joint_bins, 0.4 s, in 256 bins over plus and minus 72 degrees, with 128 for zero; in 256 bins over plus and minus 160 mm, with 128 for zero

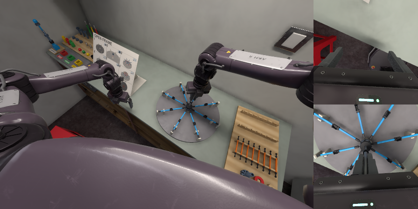R joints 93 17 -112 77 -70 7 -46, 535 -82 920, 0 0 -100, 29 -96 0, 9. L joints 58 62 -81 94 -70 -16 118, 436 333 828, 0 0 -100, 0 -100 0, 110. Torso joints 789. Base. Camera 122 20 1484, 49 13 -86, 26 -96 0

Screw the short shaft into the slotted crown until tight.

127 129 129 128 128 127 213 0 129 128 127 128 128 128 128 255 128 128 128 128
